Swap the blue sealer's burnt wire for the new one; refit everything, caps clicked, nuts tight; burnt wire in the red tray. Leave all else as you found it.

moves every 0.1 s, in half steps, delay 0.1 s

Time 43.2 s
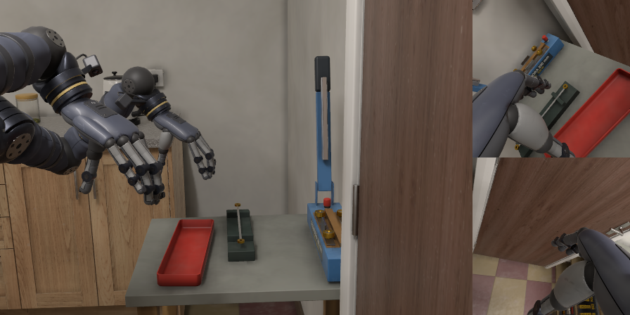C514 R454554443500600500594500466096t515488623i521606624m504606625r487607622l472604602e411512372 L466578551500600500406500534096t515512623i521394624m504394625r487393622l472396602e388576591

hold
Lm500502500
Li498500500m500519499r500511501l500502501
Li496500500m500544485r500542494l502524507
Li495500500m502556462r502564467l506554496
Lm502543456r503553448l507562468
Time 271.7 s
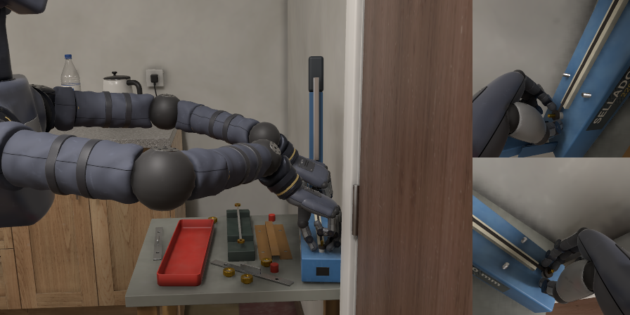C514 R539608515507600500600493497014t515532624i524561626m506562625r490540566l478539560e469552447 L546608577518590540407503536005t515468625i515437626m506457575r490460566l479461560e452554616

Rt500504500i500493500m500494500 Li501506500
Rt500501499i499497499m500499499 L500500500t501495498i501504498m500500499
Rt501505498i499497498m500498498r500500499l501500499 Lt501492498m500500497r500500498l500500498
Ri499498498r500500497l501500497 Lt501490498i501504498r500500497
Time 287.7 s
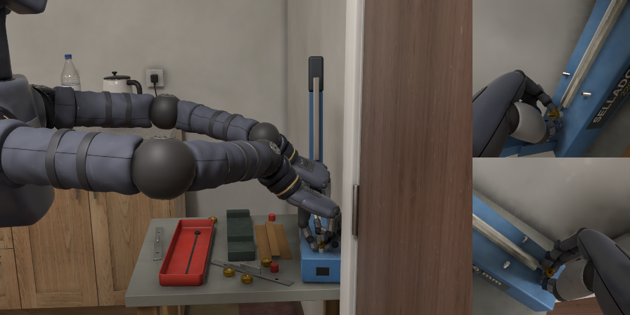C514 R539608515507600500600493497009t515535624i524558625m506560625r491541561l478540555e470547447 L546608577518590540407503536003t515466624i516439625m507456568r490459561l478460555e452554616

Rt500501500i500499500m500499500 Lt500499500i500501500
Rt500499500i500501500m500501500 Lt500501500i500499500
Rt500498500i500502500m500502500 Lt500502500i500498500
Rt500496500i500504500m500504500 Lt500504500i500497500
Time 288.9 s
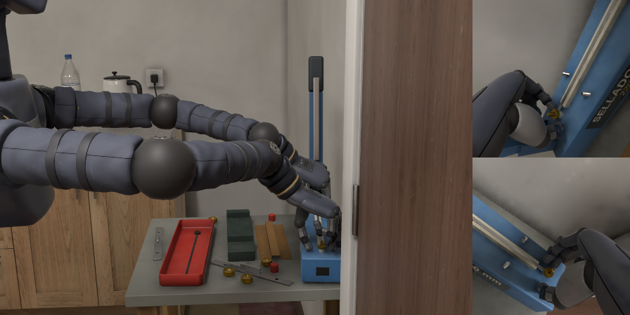C514 R539608515507600500600493497030t515523623i524568625m506569625r490541564l479539559e470548447 L545608577518590540407503536010t515472624i515436625m507456568r490459561l478460555e452554616

R497480501r500499501 L463452489r500500502l500501502e490470526
R497460505t500499501 L431454488m500499503r500501503l501501503e479468545
R488456532t500503500 L410460498m500500502r500501503e469476558
R472468564499498502500t500504500 L405464515497500501500m500500502r500500502e461478566
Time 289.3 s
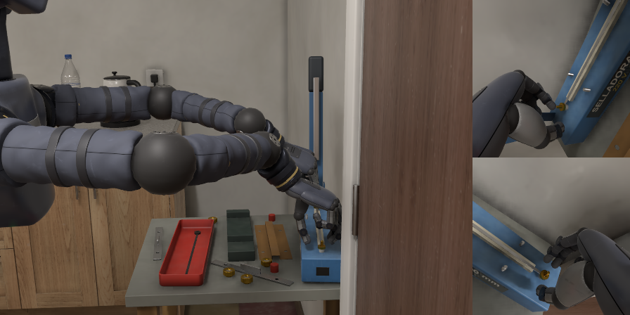C514 R538603516507600500600493497033t515520625i524568625m506569625r490540566l479539559e470545447 L535598575519590540407503536011t515472624i515435625m507456570r490460563l479461557e449549622

R464492587 L419470546487494505500m499500502r500500502l500500502
R463510595499500502500 L439476575476486509500i500499500m499500502
R464518598501500503500t500501500 L458480595468482512500m500500502
R462518597500498504500 L471484606465482513500m500500502
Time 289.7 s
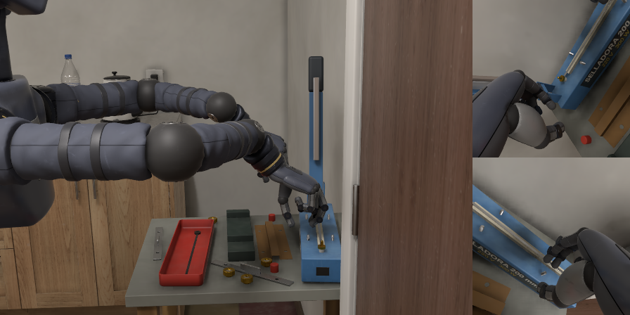C514 R531601533505600500600495498029t515524624i524568625m506569625r490540566l479539559e472544459 L520592584515593533405504531011t515472624i515435625m506456572r490460566l479461559e438546638

R461516594 L476486604465482513500
R461518594 L480486596468482512500e436494548
R464526587501500503500 L484488577474484508500
R470534574 L488492554481490507500
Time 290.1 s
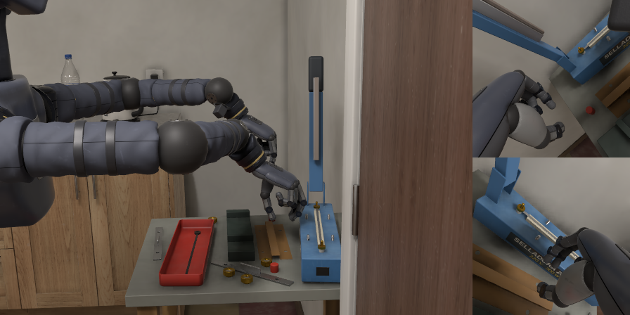C514 R522606557503600500600497499029t515524624i524568625m506569625r490540566l479539559e473547477 L513589607502600506401501515012t515472624i516434625m506456574r490460566l479461560e422546651

R482540543 L495498526491494505500
R493540515500498500500 L499498506497498501500
R500526500
hold
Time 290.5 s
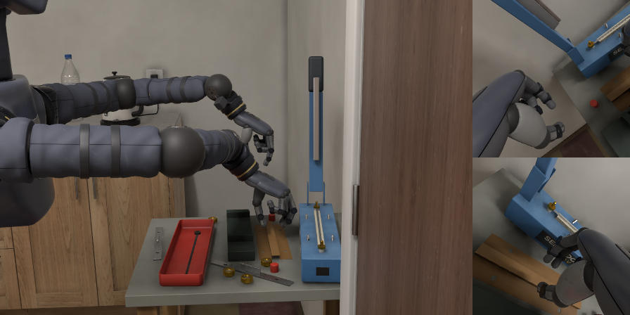C514 R518615565502600500600498500029t515524624i524568625m506569625r490540566l479539559e471551488 L512588612500600500401500512012t515472624i516434625m506456574r490460566l479461560e417546654

hold
hold
hold
R495516497
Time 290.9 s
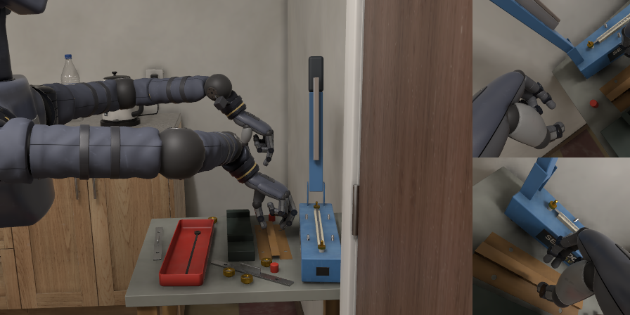C514 R518615565502600500600498500029t515524624i524568625m506569625r490540566l479539559e471552488 L512588612500600500401500512012t515472624i516434625m506456574r490460566l479461560e417546654

R490534498500498500500
R494536499
R497526501
R500514500
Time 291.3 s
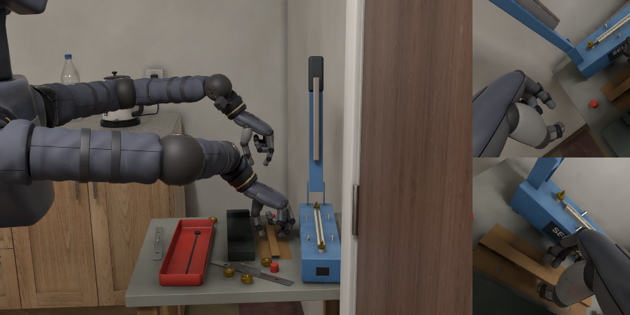C514 R517621565502600500600498501029t515524624i524568625m506569625r490540566l479539559e471555488 L512588612500600500401500512012t515472624i516434625m506456574r490460566l479461560e417546654

hold
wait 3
Rt500505500i500496500m500495500
hold
Rt500505500m500495500
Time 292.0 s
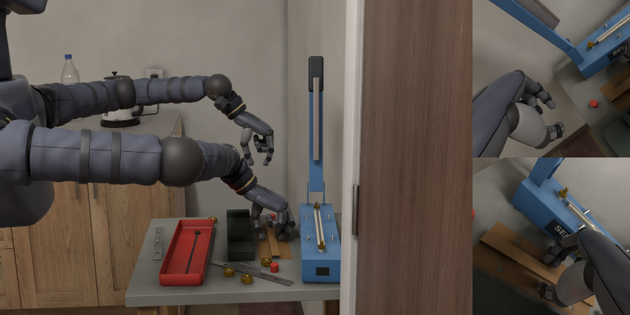C514 R517622565502600500600498500029t515524624i524568625m506568625r490540566l479539559e471556488 L512588612500600500401500512012t515472624i516434625m506456574r490460566l479461560e417546654

Rt500505500i500496500m500495500
Rt500505500i500496500m500495500
Rt500505500m500499500
Rt500503500i500496501m500501500
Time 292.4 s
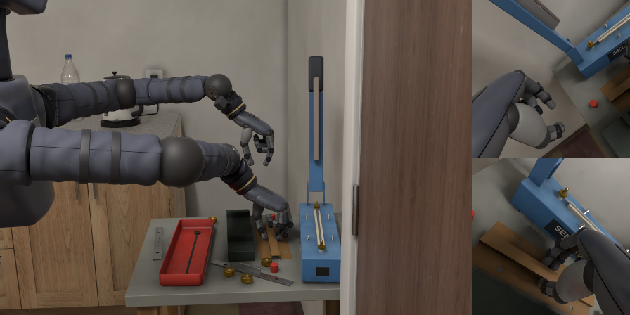C514 R517622565502600500600498500018t515530625i524563625m506563626r490540566l479539559e471556488 L512588612500600500401500512012t515472624i516434625m506456574r490460566l479461560e417546654

Rt500505499i499499500m500497499
Rt500510497i499496499m500493498r500501498l500500498
Rt501515495i499494497m500491497r500500497
Rl501500497
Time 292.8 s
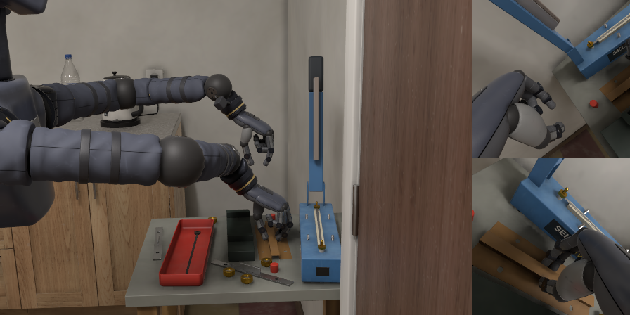C514 R517622565502600500600498500014t515532625i524562626m507561626r490540565l478539558e471556488 L512588612500600500401500512012t515472624i516434625m506456574r490460566l479461560e417546654

Rt501516495i499492498m499491497r500500497
Rr500500497l501501498
Rl501501498
R498494499r500500497l500500498
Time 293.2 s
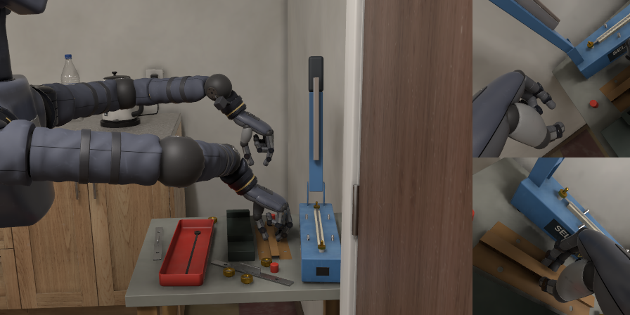C514 R517622565502600500600498500013t515532625i524561626m506561626r490540561l479540556e471556488 L512588612500600500401500512012t515472624i516434625m506456574r490460566l479461560e417546654

R498480499l500500498
R500460500
R500438500r500501498l500501498
R513426491
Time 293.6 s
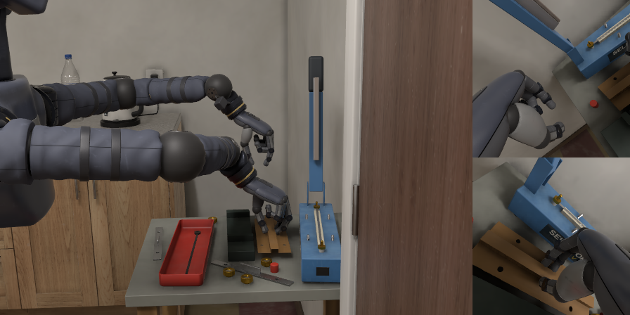C514 R517618565502600500600498500013t515532625i524561626m506561626r490540559l479540553e471553487 L512588612500600500401500512012t515472624i516434625m506456574r490460566l479461560e417546654

R537422473500504500500
R560436457500508500500t502515495i499493497r500501498l500501499
R577456443500510500500
R584476438500510500500
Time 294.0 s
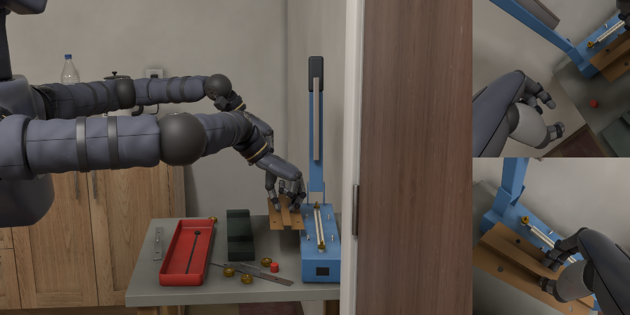C514 R526601558502600500600498496013t515532625i524561625m506561626r490541557l478541552e472545483 L512588612500600500401500512012t515472624i516434625m506456574r490460566l479461560e417546654

R584486438500512500500r499502499
R563504454500510500500
R530530479
R507536494
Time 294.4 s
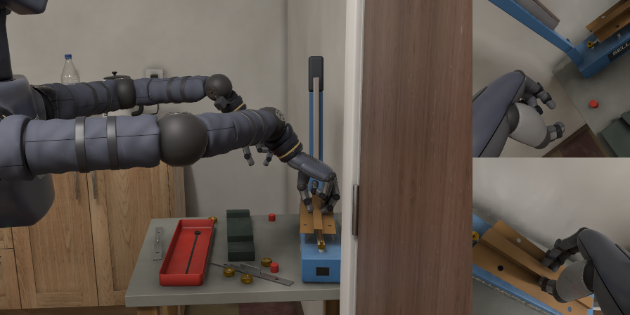C514 R542600546501600500599499489013t516532624i524561625m506561626r490543556l478542551e473544481 L512588612500600500401500512012t515472624i516434625m506456574r490460566l479461560e417546654

R500518500
hold
hold
hold
R499498502496498498500
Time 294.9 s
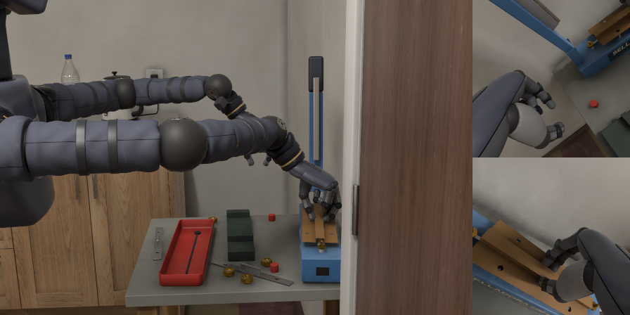C514 R542604546502600500599498489013t516532624i524561625m506561626r490543556l478542551e473547481 L512588612500600500401500512012t515472624i516434625m506456574r490460566l479461560e417546654

R501498503492496498500
R501498503
hold
R500502500
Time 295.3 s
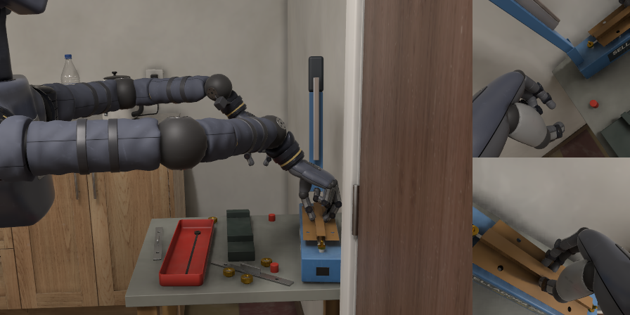C514 R543604547502600496600497491013t516532624i524561625m506561626r490543556l478542551e472546483 L512588612500600500401500512012t515472624i516434625m506456574r490460566l479461560e417546654

R500508500
R498512499
R498512499
R500512500
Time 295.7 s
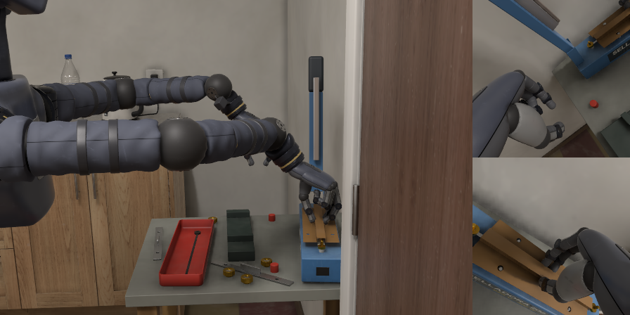C514 R543605547502600496600497491013t516532624i524561625m506561626r490543556l478542551e472547483 L512588612500600500401500512012t515472624i516434625m506456574r490460566l479461560e417546654

R500512500
R498510499
R498506499
R500502500
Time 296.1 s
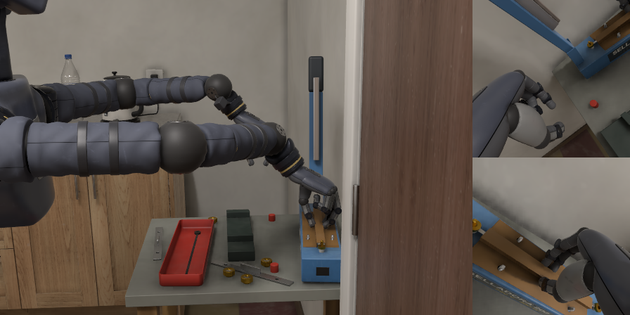C514 R542608547502600496600497491013t516532624i524561625m506561626r490543556l478542551e472548483 L512588612500600500401500512012t515472624i516434625m506456574r490460566l479461560e417546654

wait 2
R500502500t500511497i499495498m500494497
Rt500504499i500498499m500498499
Rt500499500i500501500m500501500
Rt500498500i500502500m500502500
Rt500497500i500503500m500503500
Rt500495500i500504500m500504500
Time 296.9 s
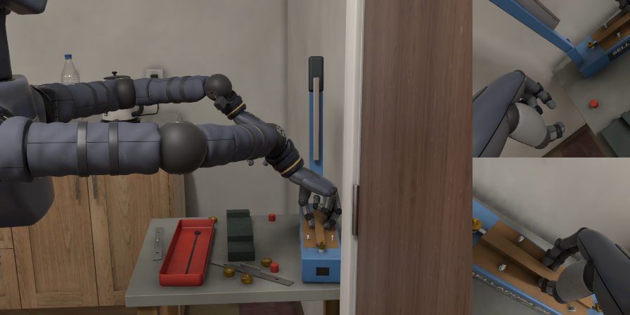C514 R542608547502600496600497491017t515531624i524563625m506562626r490543556l478542551e472549483 L512588612500600500401500512012t515472624i516434625m506456574r490460566l479461560e417546654

Rt500492500i500506500m500507500r500498504l501498502
Rt500492500r500499503l501498503
Rt500493500m500503499r500498507l501498506
Rt500495500r500500504
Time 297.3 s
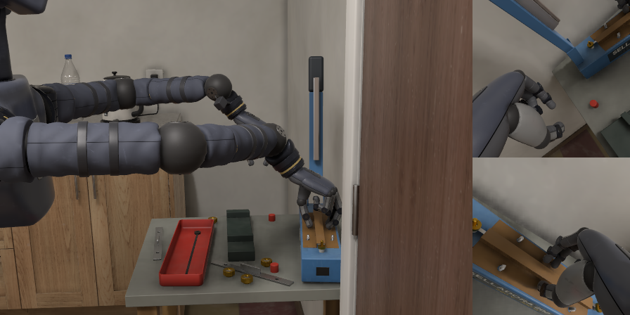C514 R543608547502600496600497491029t515525624i524569625m506569626r490542559l479540554e472549483 L512588612500600500401500512012t515472624i516434625m506456574r490460566l479461560e417546654

R498496499t500496500
R494478499r500500502l500500502
R483458503500498500500t500501500r500500502l500500502e501484483
R447468511500496500500t500503500r500500502
